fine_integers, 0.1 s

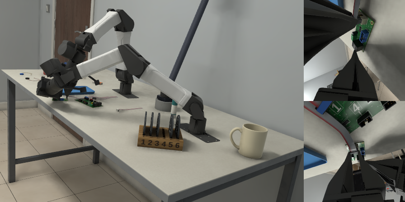R 402 -215 32, 44 -12 -89, 26 96 0, 16. L 467 -206 27, 12 -87 -47, 23 49 -84, 0. Camera 826 1119 387, -54 -81 -25, -84 53 11
40180,-21485,3152,3559,26459,-906,1575,46681,-20558,2665,1962,25132,-14737,0

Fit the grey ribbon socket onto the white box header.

40171,-21482,2951,3559,26459,-906,575,46682,-20558,2665,1944,25151,-14708,0
